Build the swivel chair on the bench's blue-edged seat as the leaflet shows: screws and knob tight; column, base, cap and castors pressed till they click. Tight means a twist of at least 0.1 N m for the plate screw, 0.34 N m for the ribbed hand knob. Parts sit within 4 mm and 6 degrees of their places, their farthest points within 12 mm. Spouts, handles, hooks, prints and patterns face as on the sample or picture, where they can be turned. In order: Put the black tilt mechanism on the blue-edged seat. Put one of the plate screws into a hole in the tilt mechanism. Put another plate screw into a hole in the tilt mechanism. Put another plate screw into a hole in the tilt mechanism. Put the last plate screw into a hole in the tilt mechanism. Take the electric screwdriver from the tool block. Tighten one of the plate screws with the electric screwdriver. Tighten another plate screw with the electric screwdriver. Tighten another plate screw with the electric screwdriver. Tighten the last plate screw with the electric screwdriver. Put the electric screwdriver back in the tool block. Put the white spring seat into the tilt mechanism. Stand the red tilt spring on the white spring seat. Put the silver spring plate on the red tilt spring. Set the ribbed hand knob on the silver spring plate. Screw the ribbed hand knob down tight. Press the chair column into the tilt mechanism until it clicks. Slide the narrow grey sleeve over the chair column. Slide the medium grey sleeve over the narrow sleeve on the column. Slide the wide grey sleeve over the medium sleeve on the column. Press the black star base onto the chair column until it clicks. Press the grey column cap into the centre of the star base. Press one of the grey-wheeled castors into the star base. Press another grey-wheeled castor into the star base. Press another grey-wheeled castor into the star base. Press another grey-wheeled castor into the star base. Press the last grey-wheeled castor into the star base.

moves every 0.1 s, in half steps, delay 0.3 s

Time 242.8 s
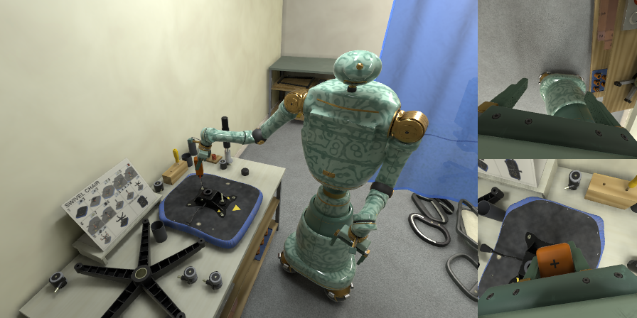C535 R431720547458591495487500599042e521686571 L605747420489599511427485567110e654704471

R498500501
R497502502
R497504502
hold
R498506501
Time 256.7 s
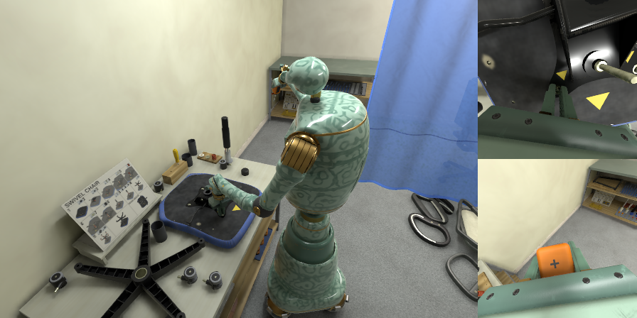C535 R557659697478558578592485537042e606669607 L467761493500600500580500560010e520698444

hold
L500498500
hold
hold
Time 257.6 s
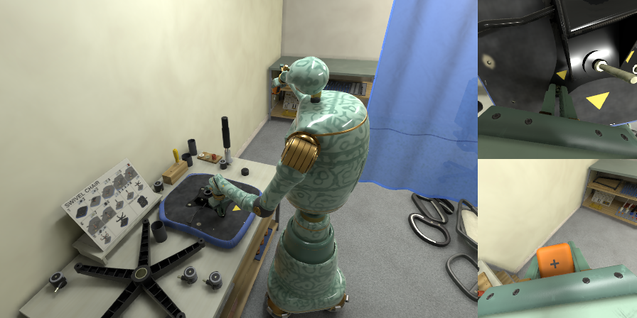C535 R557659697478558578592485537042e606669607 L467761493500600500580500560010e520698444

L498492501500432500500
L498490501500432500500
L498490501501450502500
L498492501501466502500
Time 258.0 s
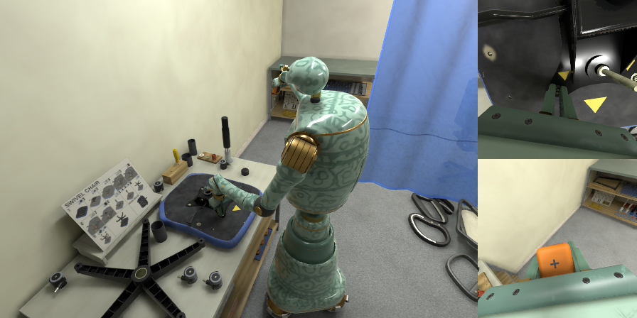C535 R557659697478558578592485537042e606669607 L467761493500600500568500574009e521698445

L498492501501476502500
L498492501501478502500
L498492501501478502500
L498492501501474502500
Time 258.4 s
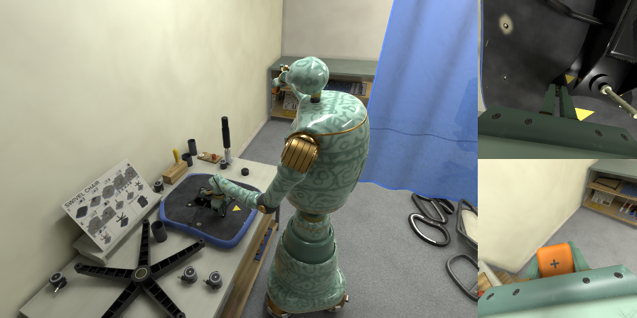C535 R557659697478558578592485537042e606669607 L467760493501600500535500594010e524699449

L498492501500458500500
L498492501500442500500
L500492500500434500500e507498512
L500492500500434500500e501500502
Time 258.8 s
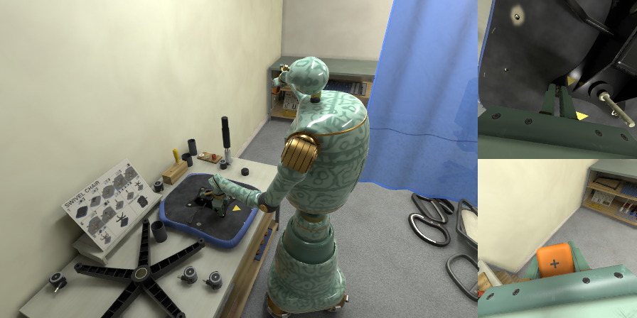C535 R557659697478558578592485537042e606669607 L467760493500600500519500598010e526699451

L501492502500434500500e497500499
L501492502501438502500e499500498
L499492503503458501500
hold
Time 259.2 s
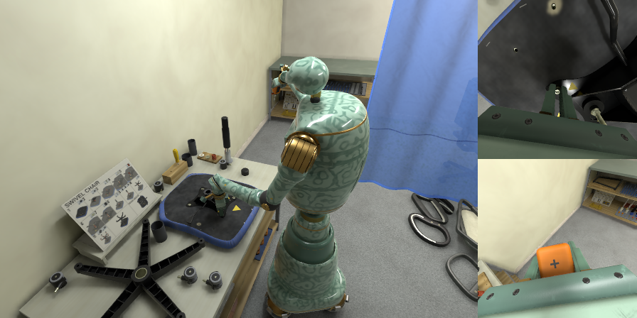C535 R557659697478558578592485537042e606669607 L467760492500600500473500596009e527698453

hold
L499492503500498500500
hold
hold
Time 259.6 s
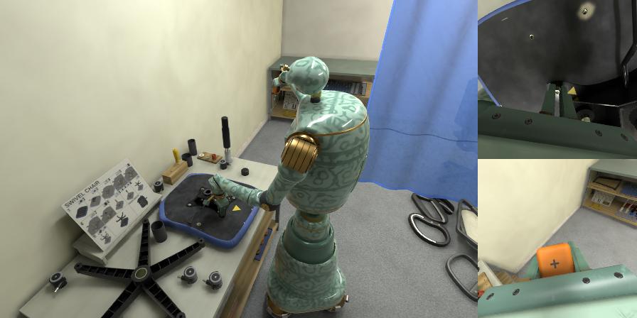C535 R557659697478558578592485537042e606669607 L467760492500600500447500585009e527698453

L499490503503474501500e499502498
L499490503503450501500e500500500
L498490504503440501500e499500503
L499490503501440502500e500498504
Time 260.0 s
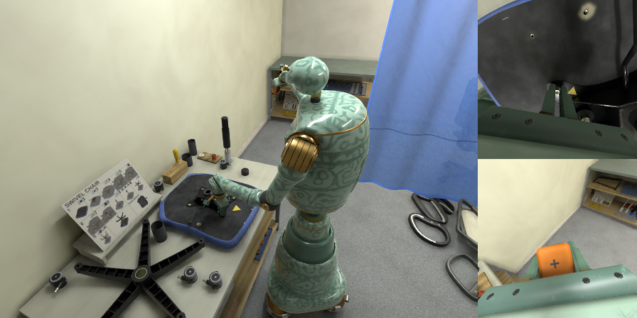C535 R557659697478558578592485537042e606669607 L467760492500600499446501584009e527698453

L499490503500438500500e499500503
L500490504500438500500e500498504
L500490504502440499500e502498508
L500488504503450501500e501498506
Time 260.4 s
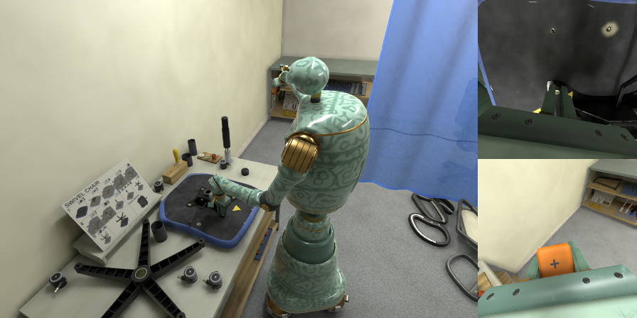C535 R557659697478558578592485537042e606669607 L467760492500600500417500556009e527698453

L499488505503492501500e498500501
L497488506501538502500
L498488504501562502500
L498488504503570501500
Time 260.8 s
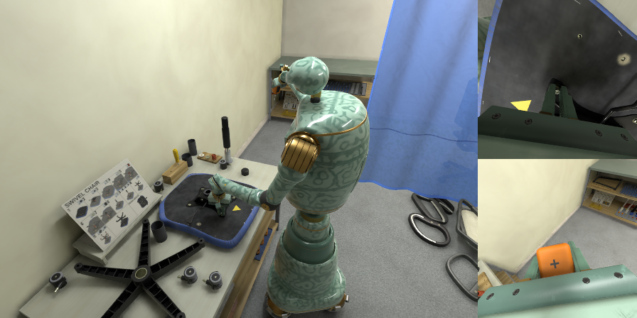C535 R557659697478558579592485537042e606669607 L467760492501600499401501517009e527698453

L500488504503572501500
L499490503503570501500
L498490504503568501500e479500475
L498490504503566501500e476498475
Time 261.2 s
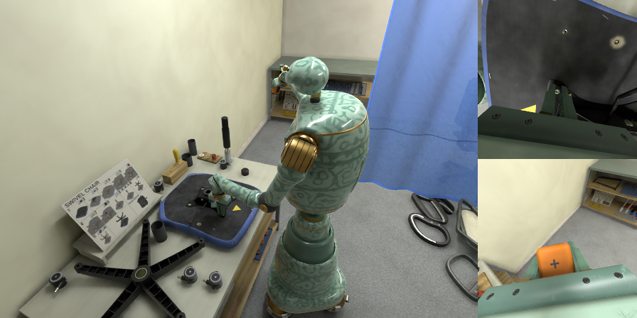C535 R557659697478558578592485537042e606669607 L467760492501600499413501550009e525699451

L498490504501568502500
L495494503502568503500
L497496502501568502500
L496496500501568502500
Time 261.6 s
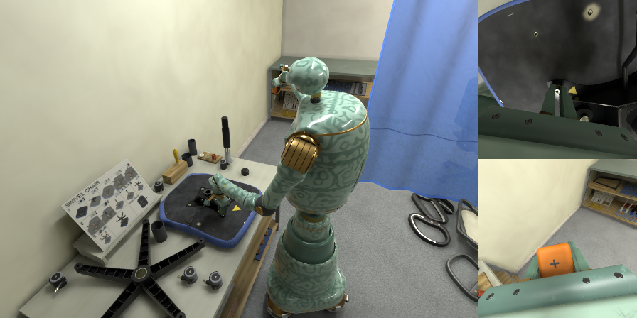C535 R558659697478558578592485537042e606669607 L468759493501600500447501585009e521699446

L497496499501568502500
L497496499501568502500
L499498498501568502500
L499500498501568502500
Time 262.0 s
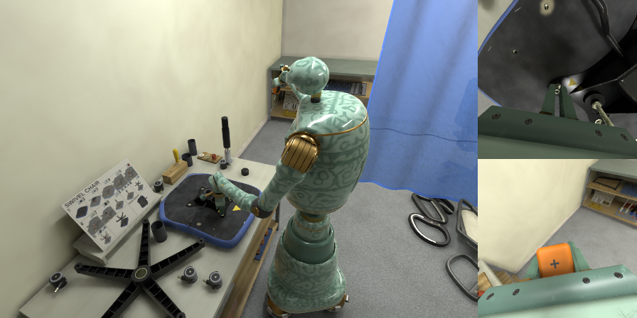C535 R557659697478558578592485537042e606669607 L467758493501600499493501600009e518698442

L499500498501568502500
L498500497500564500500
L498500497498540501500
L498500497499516503500
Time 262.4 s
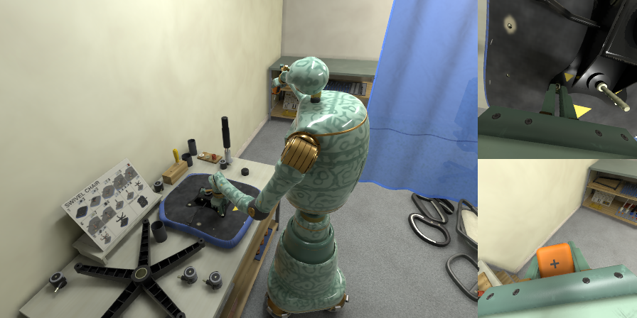C535 R557659697478558578592485537042e606669607 L467758493501600500541500591009e514697439

hold
hold
hold
L499500498
